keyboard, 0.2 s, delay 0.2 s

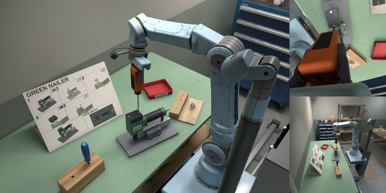R -46 631 906, -16 98 -11, -53 1 85, 41. Base. Camera 1016, 0 64 77, 100 0 0

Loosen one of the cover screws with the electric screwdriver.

> d1 f11 s1 x10
